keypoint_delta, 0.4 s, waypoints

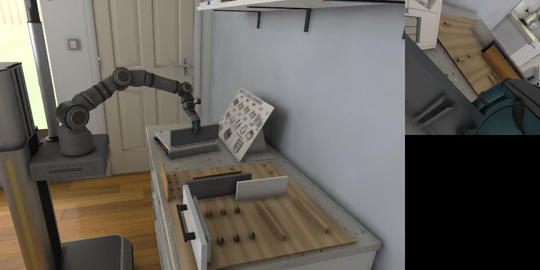R -26 513 1320, 0 100 1, 43 1 -90, 11, tips 13 27 104, 18 50 105, 4 50 105. Base. Camera 627, 1 37 93, 100 -2 0

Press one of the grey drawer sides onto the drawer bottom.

R499500501504499491495499510t502517494i499490496m500494497 B500500500
